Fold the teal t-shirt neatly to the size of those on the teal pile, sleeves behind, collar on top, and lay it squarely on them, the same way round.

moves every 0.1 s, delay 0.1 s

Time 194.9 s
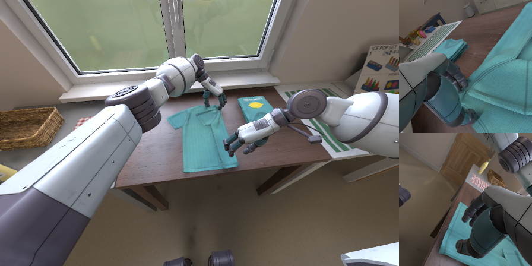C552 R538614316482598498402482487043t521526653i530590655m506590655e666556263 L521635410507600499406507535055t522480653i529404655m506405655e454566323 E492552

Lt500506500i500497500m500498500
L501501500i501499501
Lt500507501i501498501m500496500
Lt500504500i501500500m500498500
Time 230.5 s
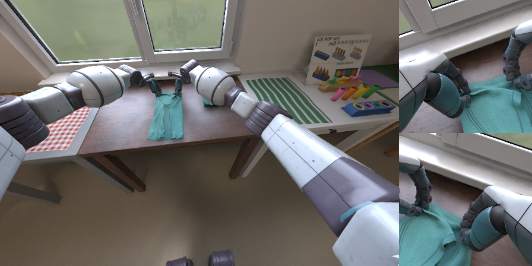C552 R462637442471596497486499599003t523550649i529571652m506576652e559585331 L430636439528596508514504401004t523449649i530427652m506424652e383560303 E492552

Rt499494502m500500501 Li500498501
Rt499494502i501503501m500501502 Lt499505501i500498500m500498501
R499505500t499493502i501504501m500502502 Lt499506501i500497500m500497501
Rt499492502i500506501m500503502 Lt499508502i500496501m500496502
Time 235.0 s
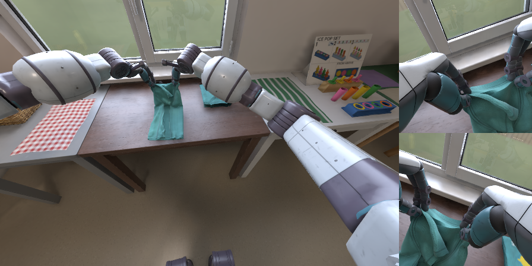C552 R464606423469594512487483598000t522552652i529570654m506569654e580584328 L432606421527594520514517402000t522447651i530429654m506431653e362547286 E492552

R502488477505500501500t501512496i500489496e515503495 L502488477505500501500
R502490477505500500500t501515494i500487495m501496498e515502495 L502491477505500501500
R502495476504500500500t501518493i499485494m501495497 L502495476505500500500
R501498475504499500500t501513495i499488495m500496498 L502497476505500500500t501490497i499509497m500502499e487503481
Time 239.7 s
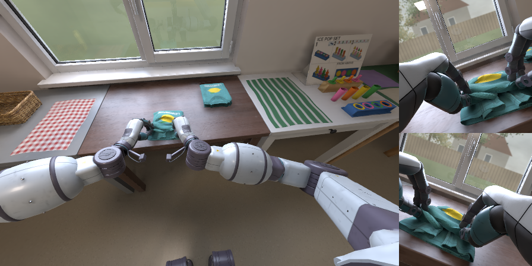C552 R470631358464577552489441580000t523552652i531570655m506567653e608619291 L437631356521577560511559420000t522447652i530429655m506432653e340574235 E492552

R501497497498500500500t499499500i499498499m500502501 L500497497498500500500t500503500i500503499m500498501
R501495497497500500500t499491501i500504500m500506501 L500495498496500500500t499511501i500497500m500494501
R500495497495500500500t499494501i500502500m500503501 L500496497495500500500t500508502i500499500m500497501
R500496495495500499500t499491501i500505500m500505500 L501496495495500499500t500510502i500495501m500495501
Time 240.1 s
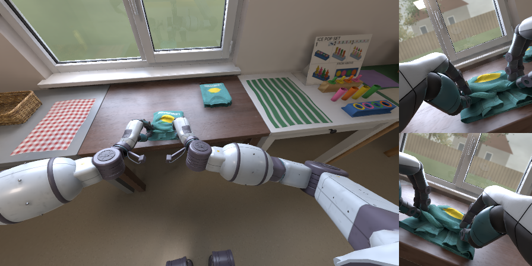C552 R470631356463578550489443581001t522549652i530570654m506571654e608619291 L438631354521579558511557418002t521451652i530430654m506429654e340573235 E492552

R501497493495500499500t500492500i500506500m500506500 L501497493495500499500t500508500i500493500m500494500
R501498491495500499500t500491500i500508500m500508500 L501497491495500499500t500508500i500492500m500492500
R502496490495500499500 L501497490495500500500
R501494490495500499500t500497500e500495506 L501494490495500500500
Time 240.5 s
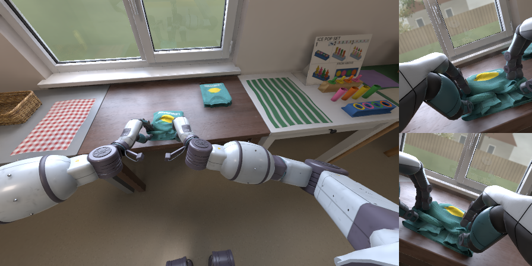C552 R471630353464582544488449585019t521538653i530577654m506578654e608618292 L438629351522582552512551415020t521462653i530422654m506422654e339570234 E492552

R501491491495500500500 L501491491495500499500t500501500
R501486495496500500500 L501486494496500499500
R500482499497500499500 L500482499497500500500
R499477504498500499500 L500477504498501500500
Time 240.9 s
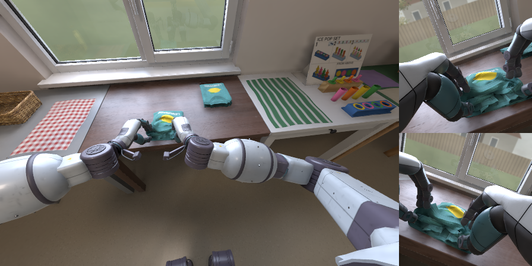C552 R471626349465585539488455588025t521535653i530580655m506581655e608616294 L438626348523585547513545412025t521465653i530420655m506419654e338567233 E492552

R499478507498500500500e495489515 L499478508498501500500e498486506
R500485506498500500500e498491511 L499485506498500500500
R500494503
hold
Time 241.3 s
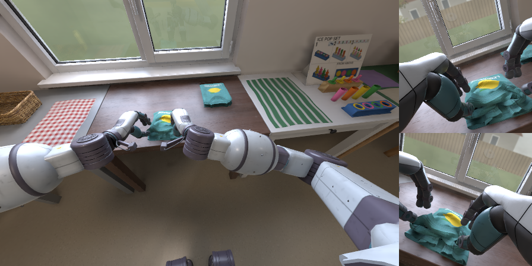C552 R471618351465586536488457590025t521535653i530580655m506581655e606613299 L438618350523587544512543410025t521465653i530420655m506419654e337562234 E492552

hold
L500500500
hold
L500500501
hold
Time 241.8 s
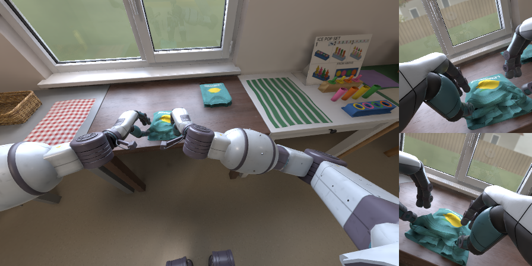C552 R471618351465586536488458590025t521535653i530580655m506581655e606613299 L438618350523587544512542410025t521465653i530420655m506419654e337562235 E492552

hold
hold
R499500505498500499500 L500500504498500499500
R499500509495500499500 L500499507495500499500
R499499513493500499500 L500498511493500499500
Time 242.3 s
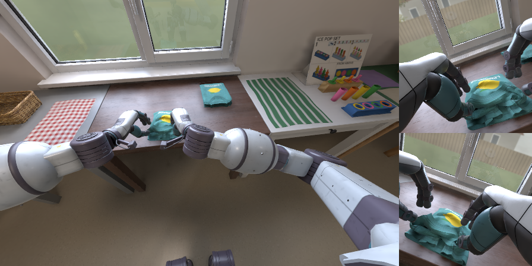C552 R471618352466587535488458590025t521535653i530580655m506581655e605613299 L438618350523587543513541410025t521465653i530420655m506419654e337561235 E492552

R499499514492500499500 L500498512492500499500
R499499515492500499500 L500498511491500499500
R498500514491500498500e494489514 L500498511491500499500
R498500514491500498500 L500498511491500499500
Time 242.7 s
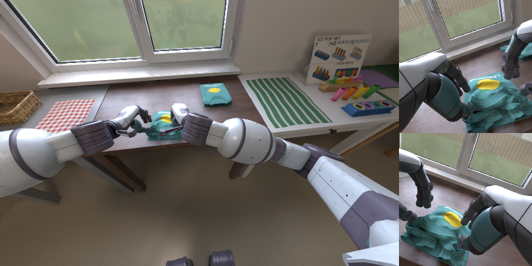C552 R470618357467591526487469594025t521535653i530580655m506581655e603610303 L438617354525591533513531406025t521465653i530420655m506419654e338559240 E492552

R498500513491500499500 L500499510491500499500
R499503512491500499500 L500502509491500499500
R499506510491500499500 L500504508492500499500
R499509509492500499500 L500508506493500499500
